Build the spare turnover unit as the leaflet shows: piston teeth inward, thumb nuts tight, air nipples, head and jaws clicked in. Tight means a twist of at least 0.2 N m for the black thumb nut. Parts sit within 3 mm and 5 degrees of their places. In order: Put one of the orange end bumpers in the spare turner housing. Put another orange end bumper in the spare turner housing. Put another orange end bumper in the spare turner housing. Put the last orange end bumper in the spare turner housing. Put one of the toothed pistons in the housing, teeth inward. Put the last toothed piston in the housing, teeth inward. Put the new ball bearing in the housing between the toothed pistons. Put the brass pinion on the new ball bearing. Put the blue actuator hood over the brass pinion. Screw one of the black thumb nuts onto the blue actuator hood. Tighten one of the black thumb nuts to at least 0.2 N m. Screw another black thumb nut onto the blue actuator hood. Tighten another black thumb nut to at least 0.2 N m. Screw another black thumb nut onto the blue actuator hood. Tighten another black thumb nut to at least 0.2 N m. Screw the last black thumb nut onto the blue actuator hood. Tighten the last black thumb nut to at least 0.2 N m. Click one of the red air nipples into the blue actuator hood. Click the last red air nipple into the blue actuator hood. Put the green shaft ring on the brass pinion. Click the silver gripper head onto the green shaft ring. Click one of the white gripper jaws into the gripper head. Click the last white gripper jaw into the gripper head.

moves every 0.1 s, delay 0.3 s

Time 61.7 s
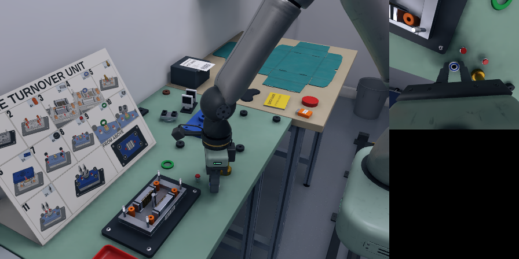C533 R513648415500600500497500600025e566517427

R460476475500517500500
R454486472500519500500
R453492471500520500500
R456501473500519500500
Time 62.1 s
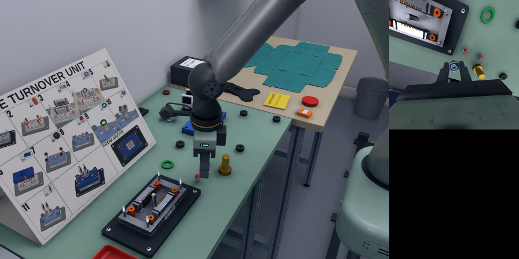C533 R505633410500600500509500600025e570514424

R462508477500516501500
R475512486500510501500
R489512494500505501500
R497508498
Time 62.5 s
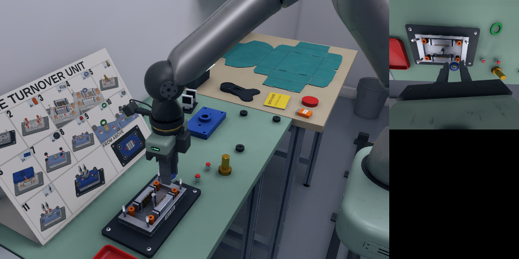C533 R485629398501600500538500593025e559522416

hold
hold
hold
hold
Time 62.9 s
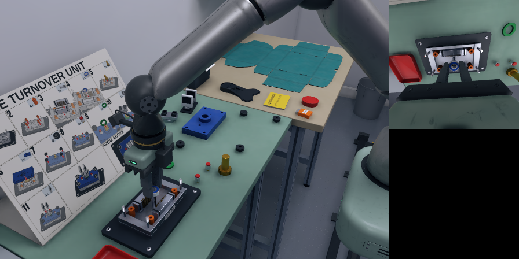C533 R478634394500600500547500588025e553528413

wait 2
R499504501
R499508502
R499509501
R499510500
R499514500
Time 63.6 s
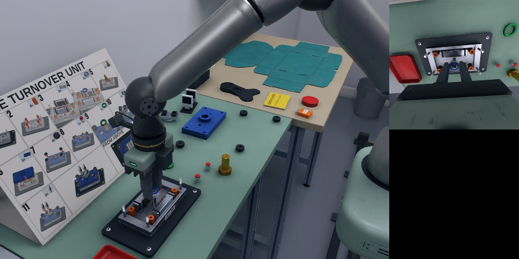C533 R478635394500600500547500588025e552528413

R499517501
R499516501
R499512501e495506503
Re497504503
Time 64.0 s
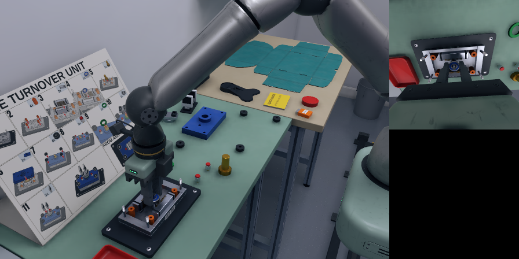C533 R478641394500600500547500588025e550530413

hold
hold
hold
R499503500501500500515
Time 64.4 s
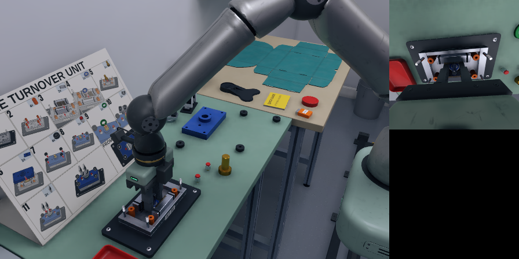C533 R478644394500600499547500588025e548532414

R499503500501500500511
R500501500
hold
hold
hold
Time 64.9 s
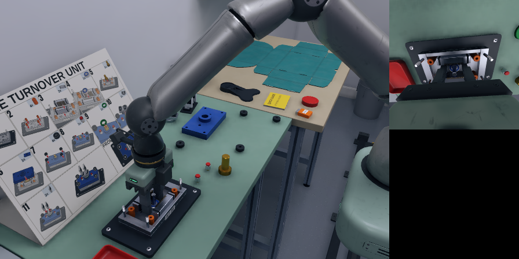C533 R478645394501600500547499588036e548533413

R500491500
R502480501
R508467506
R517461513499500500506
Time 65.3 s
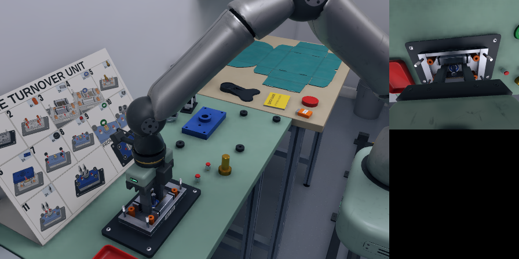C533 R478645394500600500547500588036e548533413

R529471524
R538486532
R541498535
R543505536
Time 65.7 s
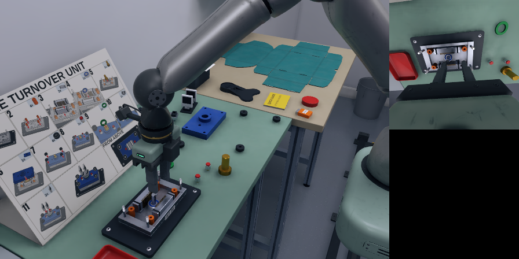C533 R483630398500600499547501588042e556525415

R543508536
R543507535
R540507533
R536506530
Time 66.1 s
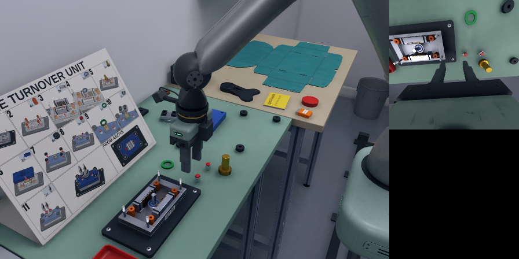C533 R502630414500600499547501588042e569514422

R526504522
R516503513
R507502506
hold
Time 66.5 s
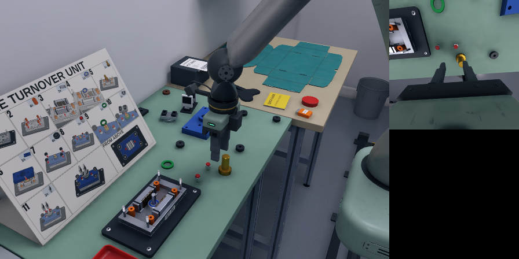C533 R518633428500600499547501588042e580509426

hold
hold
hold
hold
hold
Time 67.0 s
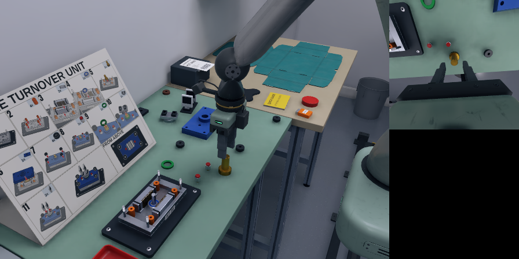C533 R521634430500600499547500588042e582508427

R500509500
R500518501
R500519501
R500516500
R500509500
R500503500
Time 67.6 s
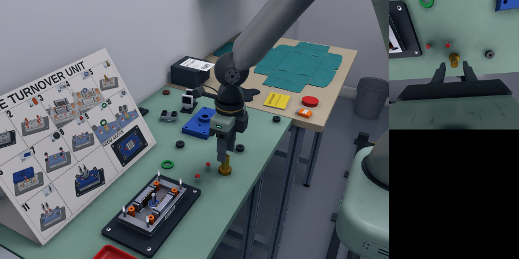C533 R521637431500600499547500588042e579510428

hold
R501500500500501500460
R500500500500501500460
R500500500500500500473
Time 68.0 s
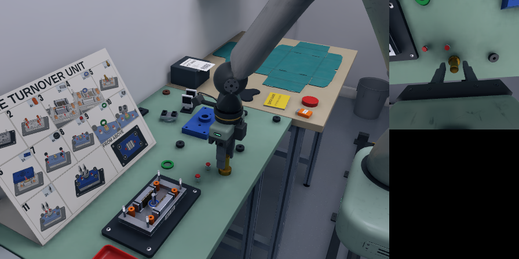C533 R521642431500600499547500588042e576511429

hold
hold
hold
R500493500
R498484499
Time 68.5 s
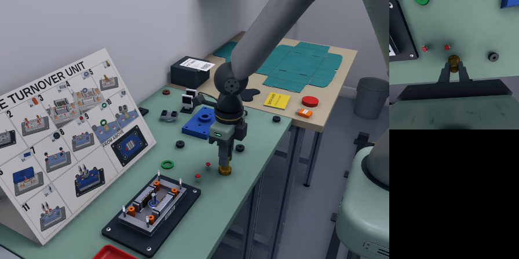C533 R521642431500600499547500588019e576511429

R492473493
R485466487
R476469479
R468477473
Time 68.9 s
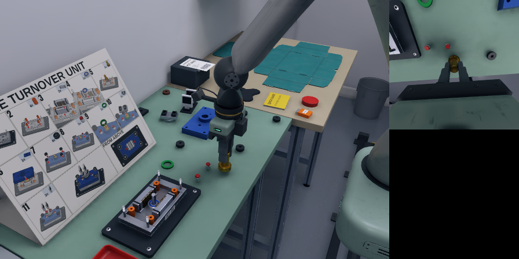C533 R520637430500600499547500588019e578510428

R464486469
R463490469
R463492469500500501500e477513494
R462493468e476514494
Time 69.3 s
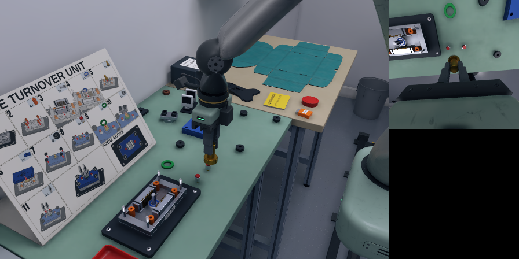C533 R509625420501600500547500588019e579509424

R462494467
R463496468
R467502472
R473509477
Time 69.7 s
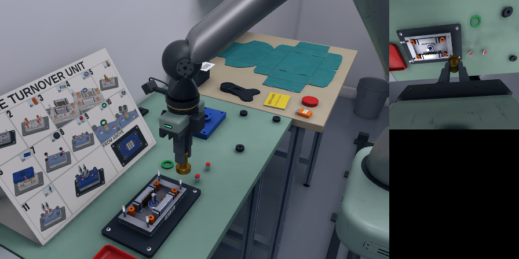C533 R495622408500600500547500588019e569514420

R484512486
R493511495
R498505499
hold
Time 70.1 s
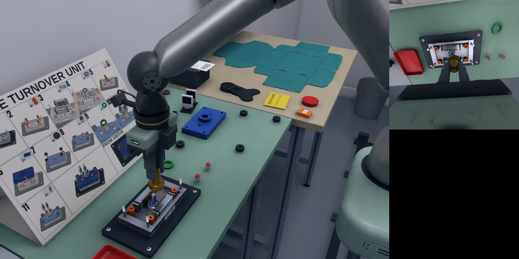C533 R479624394500600500547500588019e558523415

R501500500501500500500
R501500500
hold
hold
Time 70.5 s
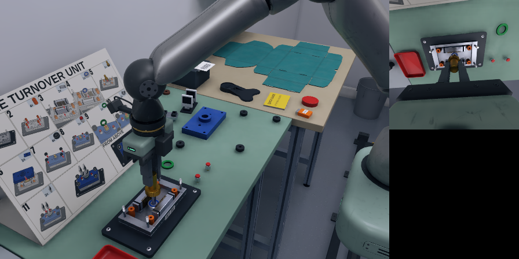C533 R479626394500600500547500588019e556525414

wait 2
R500503500
R500507500
R500509500
R500508500
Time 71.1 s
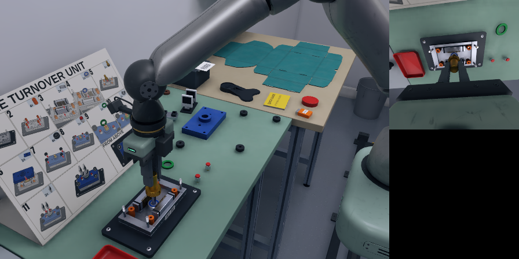C533 R479626394500600500547500588019e556525414

R500510500
R500512500
R500511500
R500509500
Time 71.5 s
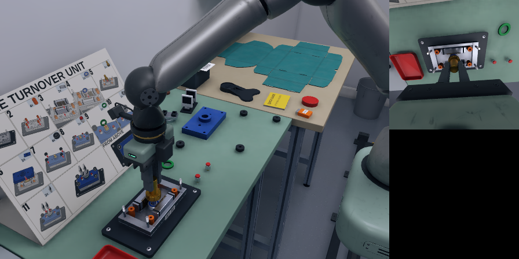C533 R479630394500600501548499588019e554526414

hold
R500501500
hold
hold
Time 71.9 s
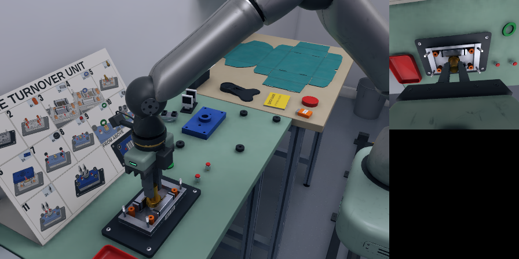C533 R479634394500600501547500588019e553528414

R500500500500500500515
R500500500500500500511
hold
hold
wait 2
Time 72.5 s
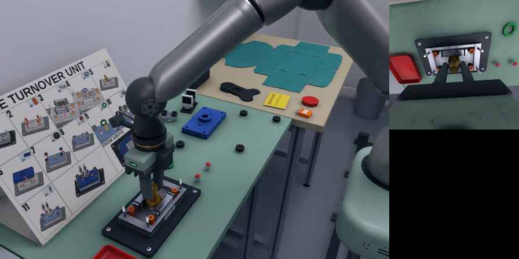C533 R479635394500600500547500588032e552528414

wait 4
R501492501
R501483503500499500500
R504474513500493500500
R507470526500487500540
R511480539499482500540
R514495547499478500540
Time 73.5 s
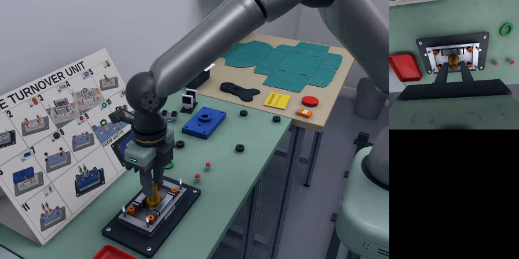C533 R479631394500600501547500588030e554526414

R515506550500476500536
R516509551500476500500
R515510550500476500500
R515510551500475500500
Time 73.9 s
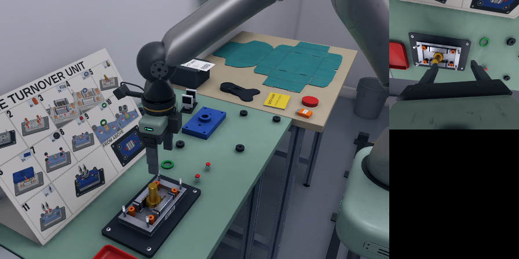C533 R483623410500600500522500597082e561520423

R515510550501475500500e510503531
R515510551500476500500
R515510551500476500500
R516510550500476499500
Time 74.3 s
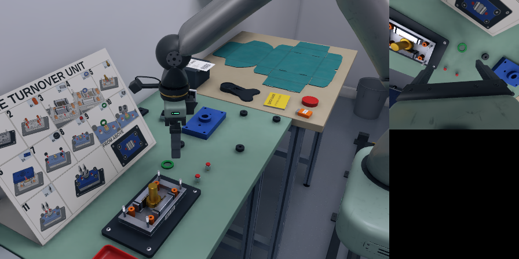C533 R490627432499600500485500599106e566520436

R517510550500475499500
R517510550500475500500
R518510549501476501500
R518510549501476500500
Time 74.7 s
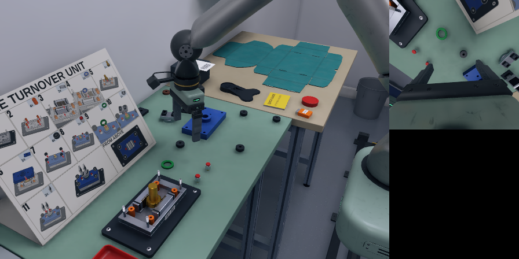C533 R496631455500600499450500587106e571522449

R518510545500478500500
R517510539500481500500
R512511524500487500500
R506510512500494500500
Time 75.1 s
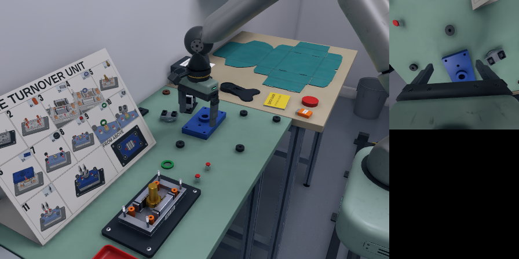C533 R504636477500600500422500562106e576526462

R502507504500498500500
hold
hold
hold
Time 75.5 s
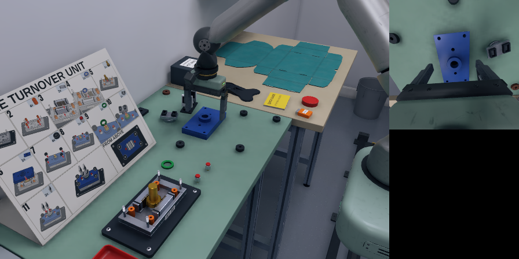C533 R508640488500600499411500545106e580530469

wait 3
R500508500
R500516500
R499519500
R500515499
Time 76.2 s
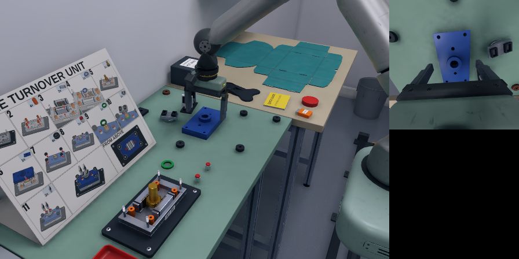C533 R509641489500600499411500545106e580530470

R500508499
R500503500
hold
R500500500500500500460
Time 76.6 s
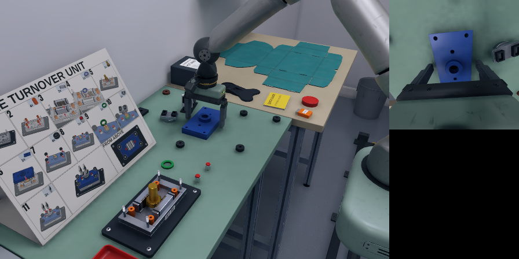C533 R509648489500600499411500545106e577533471

R500500500500500500460
R500500500500500500460
R500500500500500500490
R500500500500500500490
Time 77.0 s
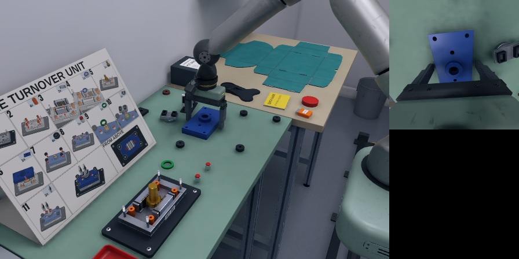C533 R509649489500600499411500545088e577533471

R500500500500500500490
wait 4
R500492499
R498484495
R494478481
R489476467
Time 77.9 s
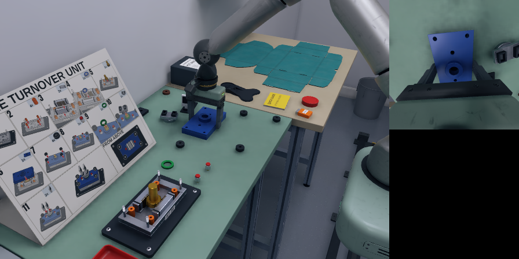C533 R509649488500600499411500545084e577533471

R486478457
R484484453e493489480
R484488452e491492481
R484488452500501500500e489493479
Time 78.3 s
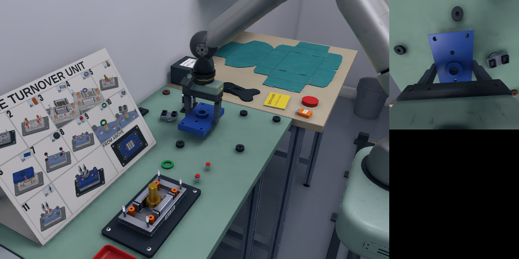C533 R505639478500600500411500545084e578528466

R484488451e489494478
R484489451e488496479
R484489451e488497480
R483488451
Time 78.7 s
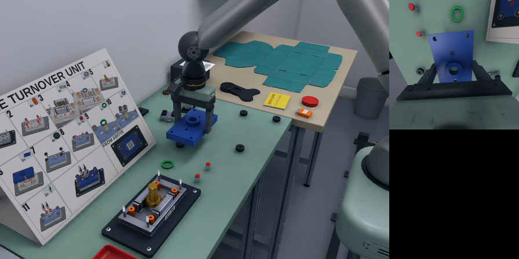C533 R499634457500600500411500546084e574524457

R483488451
R484489452
R484489452500501500500
R484489451
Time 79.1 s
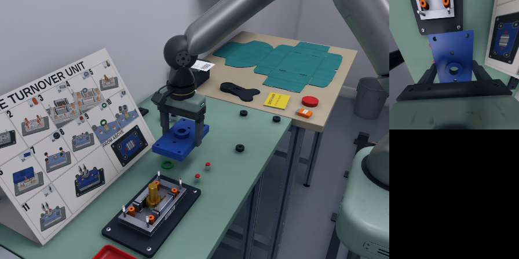C533 R492629435500600500411500546084e568523447

R484489451
R484491452
R485497456
R487504462
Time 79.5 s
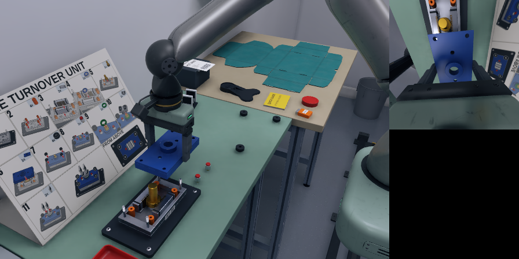C533 R485624413500600500411500546084e562523437

R492508476
R497510489
R499506497
hold
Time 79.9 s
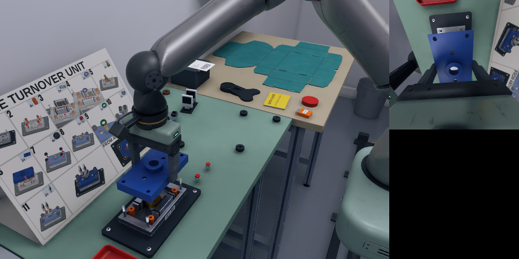C533 R479624395500600500411500546084e555527428

hold
hold
hold
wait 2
R500506500500501500500
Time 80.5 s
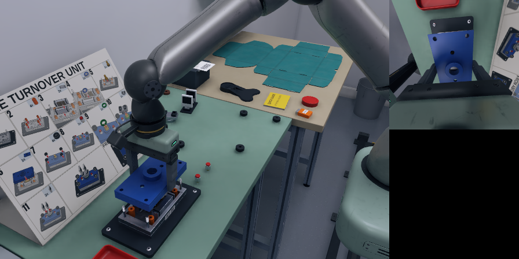C533 R479626394500600500411500546084e553529427

R500512500
R500513500
R500511500
R500510500
R500511500
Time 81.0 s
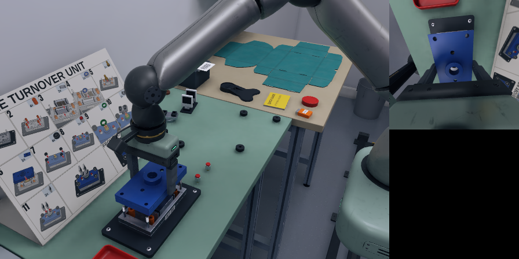C533 R479630394500600500412500547084e552530427

R500514500
R500517500
R500514500
R500510500
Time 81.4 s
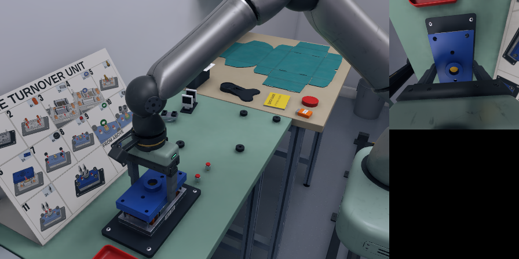C533 R479635394500600500412500547084e550532427

hold
R500501500
hold
hold
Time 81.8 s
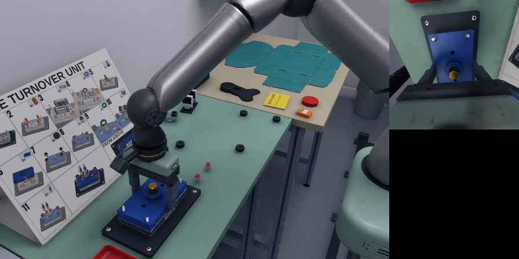C533 R479641394500600500412500547084e548534427

R500501500500500500514
R500501500500500500512
hold
hold
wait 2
